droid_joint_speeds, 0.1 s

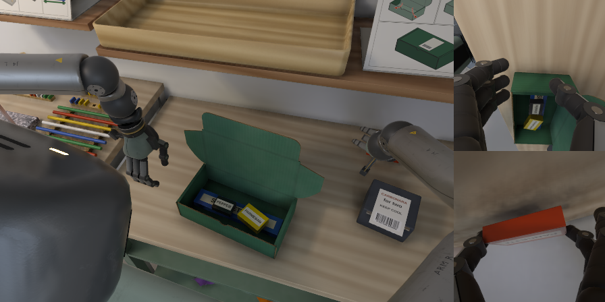R joints 93 37 -120 68 -35 -21 54, 809 -366 43, 67 -19 -71, 36 93 9, 94, tips 0 -59 145, 23 83 143, 0 53 147, -23 85 142. L joints 122 50 -121 121 -68 18 -28, 457 221 133, -1 -14 -99, 99 -13 1, 51, tips 0 35 145, 23 -34 146, 0 -33 147, -23 -33 146. Torso joints 692. Base. Camera 69 -167 763, 61 27 -75, 35 -93 -6

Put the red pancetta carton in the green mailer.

[0.02, 0.03, 0.00, 0.06, -0.02, -0.03, 0.01, 0.38, 0.000, 0.000, 0.000, 0.000, -0.019, 0.005, 0.000, 0.000, 0.000, 0.000, 0.000, 0.000, 0.00, 0.00, 0.00, 0.01, 0.00, 0.00, 0.00, 0.60, 0.000, 0.000, 0.000, 0.000, 0.000, 0.000, 0.000, 0.000, 0.000, 0.000, 0.000, 0.000, 0.000, 0.000, 0.000, 0.00]
